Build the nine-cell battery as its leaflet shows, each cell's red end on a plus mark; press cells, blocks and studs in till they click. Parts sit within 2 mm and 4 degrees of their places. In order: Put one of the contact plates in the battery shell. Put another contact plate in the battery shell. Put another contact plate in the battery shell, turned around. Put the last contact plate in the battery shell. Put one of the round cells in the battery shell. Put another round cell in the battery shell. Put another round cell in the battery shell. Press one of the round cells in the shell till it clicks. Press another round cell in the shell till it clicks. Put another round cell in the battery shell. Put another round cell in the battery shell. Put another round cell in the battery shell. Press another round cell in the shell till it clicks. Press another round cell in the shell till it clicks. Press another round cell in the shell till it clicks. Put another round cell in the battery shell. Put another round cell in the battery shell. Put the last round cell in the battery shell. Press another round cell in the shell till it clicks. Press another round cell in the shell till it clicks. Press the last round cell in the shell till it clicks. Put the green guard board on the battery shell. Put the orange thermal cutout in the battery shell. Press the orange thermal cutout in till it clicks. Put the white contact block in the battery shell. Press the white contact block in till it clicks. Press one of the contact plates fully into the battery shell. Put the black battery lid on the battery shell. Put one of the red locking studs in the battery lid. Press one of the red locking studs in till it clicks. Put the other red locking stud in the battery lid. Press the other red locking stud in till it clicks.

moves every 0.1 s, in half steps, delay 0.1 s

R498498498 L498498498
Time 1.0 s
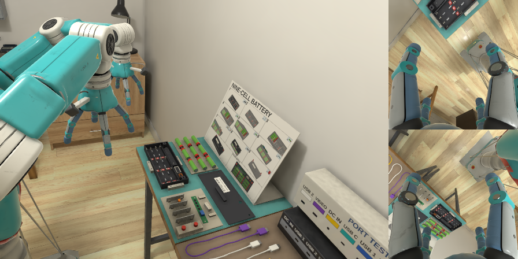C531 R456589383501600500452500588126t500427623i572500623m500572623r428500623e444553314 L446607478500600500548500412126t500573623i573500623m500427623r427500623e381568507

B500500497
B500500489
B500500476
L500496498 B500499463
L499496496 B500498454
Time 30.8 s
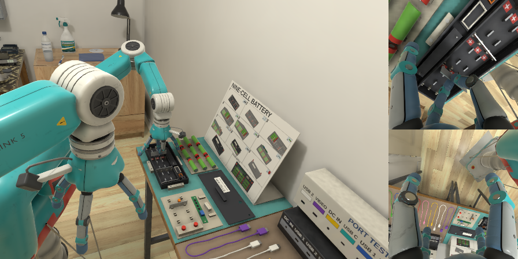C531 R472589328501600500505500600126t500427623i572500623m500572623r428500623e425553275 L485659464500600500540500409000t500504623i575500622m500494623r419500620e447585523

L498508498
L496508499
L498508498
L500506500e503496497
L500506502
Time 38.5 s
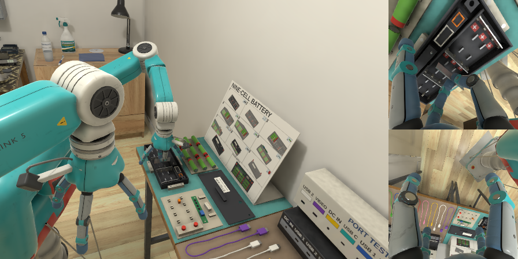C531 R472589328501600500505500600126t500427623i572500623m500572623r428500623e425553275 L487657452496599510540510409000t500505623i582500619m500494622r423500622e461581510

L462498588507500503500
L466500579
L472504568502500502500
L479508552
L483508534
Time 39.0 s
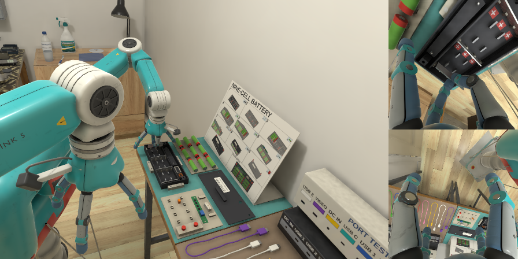C531 R472589328501600500505500600126t500427623i572500623m500572623r428500623e425553275 L477658476494599514540515410000t500505623i582500619m500494622r423500622e440584527

L491504516
hold
hold
hold
L498500500502500500500
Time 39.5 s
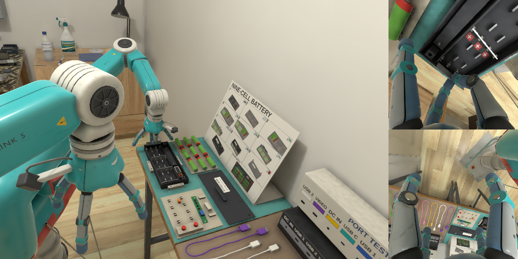C531 R472589328501600500505500600126t500427623i572500623m500572623r428500623e425553275 L475659480494599514540515410000t500505623i582500619m500494622r423500622e438585528

L498504498502500498500
L498506498
L498508498502500498500
L498508498
L498506500
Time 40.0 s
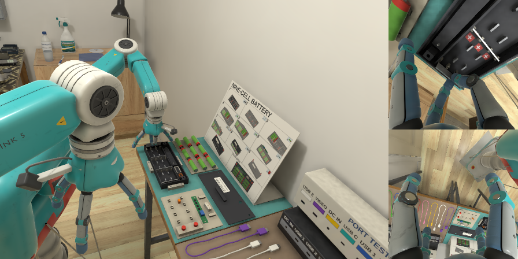C531 R472589328501600500505500600126t500427623i572500623m500572623r428500623e425553275 L475662479495599515540516410000t500505623i582500619m500494622r423500622e439585528

L500506500
L500506500
L500506500
L498504500
hold
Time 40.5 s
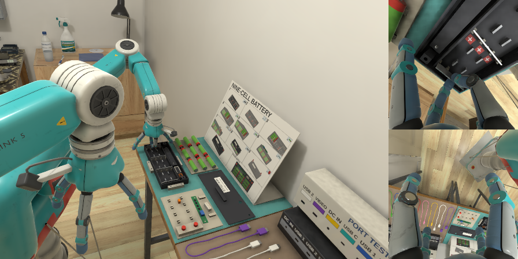C531 R472589328501600500505500600126t500427623i572500623m500572623r428500623e425553275 L475664479495599515540516410000t500505623i582500619m500494622r423500622e440586528

hold
Lt500493496m500509495
L500496500t500497498m500504498
L500494500t500501500m500499500
L500492500t500502500m500498500
L498486500t500503500m500497500
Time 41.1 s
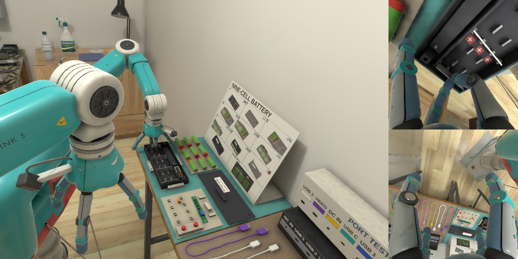C531 R472589328501600500505500600126t500427623i572500623m500572623r428500623e425553275 L475663479495599515540516410000t500506623i582500619m500493623r423500622e440586528

L498480500t500504500m500496500
L498476500t500505500i506500496m500496500r491500495
L502472502500498498500i507500495r486500491
L516472509500486498500i507500495m500498500r486500491
L532476515500468498500i507500495r490500492
